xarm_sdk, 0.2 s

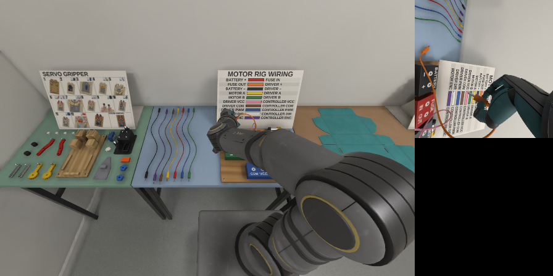R 470 45 237, 42 -67 -61, 90 40 17, 1, tips 16 30 90, 15 47 91, 5 38 52. Base. Head 0 52. Camera 14 159 703, 62 0 -79, 0 -100 0
arm.set_servo_cartesian([470.4, 45.2, 237.0, 164.4, 50.4, 101.9])
arm.set_gripper_position(6)
arm.move_thumb(16.0, 29.5, 90.3)
arm.move_index(15.5, 47.5, 91.1)
arm.move_middle(5.4, 37.9, 52.3)
base.move(0.0, 0.0, 0.0)
head.move(0.0, 52.0)

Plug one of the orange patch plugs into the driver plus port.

arm.set_servo_cartesian([454.0, 15.4, 189.6, 168.6, 58.0, 85.7])
arm.set_gripper_position(0)
arm.move_thumb(18.2, 47.2, 79.4)
arm.move_index(19.1, 32.2, 80.9)
arm.move_middle(5.4, 37.9, 52.2)
base.move(0.0, -0.1, 0.0)
